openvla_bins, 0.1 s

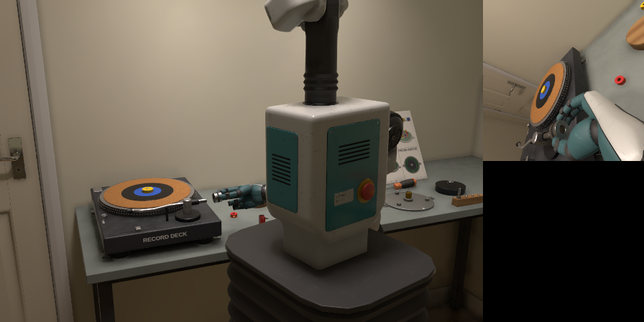R -66 112 1642, -93 16 -32, -32 4 95, 24, tips 15 26 124, 24 65 125, 6 65 125, -10 43 56, -22 42 51. Base. Camera 716, -1 -96 -29

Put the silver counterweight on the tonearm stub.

126 128 127 128 127 129 25 128 128 128 128 128 128 128 128 128 128 128 128 128 128 128 128 128 128
